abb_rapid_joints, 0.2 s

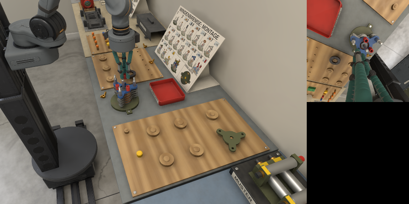R joints 51 -18 19 122 -12 47 -27, 412 -281 982, 0 1 -100, -31 -95 -1, 14. Torso joints 796. Base. Camera 242 -1054 1549, 27 68 -68, 93 -36 1
MoveAbsJ [50.7,-18.0,18.7,121.5,-11.6,46.9,-27.5], vmax, fine, tool0;
g_MoveTo 13.9;
Set_torso [796.1];
Set_base [0.0,0.0,0.0];

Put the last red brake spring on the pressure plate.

MoveAbsJ [50.6,-17.9,20.0,122.8,-10.7,43.6,-26.6], vmax, fine, tool0;
g_MoveTo 0.1;
Set_base [0.0,-0.2,0.0];
